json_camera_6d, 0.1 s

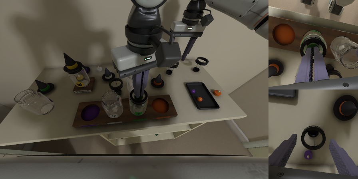R 227 -175 499, 0 61 79, -100 0 -1, 80. L 16 11 319, -1 61 79, -90 35 -28, 5. Base. Head 0 52. Camera 1307, 0 -61 -79
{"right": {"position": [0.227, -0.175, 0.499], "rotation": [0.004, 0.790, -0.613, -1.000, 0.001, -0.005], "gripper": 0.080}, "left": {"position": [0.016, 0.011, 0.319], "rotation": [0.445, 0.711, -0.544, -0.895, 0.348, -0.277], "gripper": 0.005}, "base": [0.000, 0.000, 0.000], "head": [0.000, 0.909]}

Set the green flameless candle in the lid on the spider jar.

{"right": {"position": [0.226, -0.165, 0.512], "rotation": [0.004, 0.785, -0.619, -1.000, 0.001, -0.005], "gripper": 0.080}, "left": {"position": [0.017, 0.029, 0.340], "rotation": [0.445, 0.711, -0.545, -0.896, 0.350, -0.275], "gripper": 0.000}, "base": [0.000, 0.000, 0.000], "head": [-0.002, 0.907]}
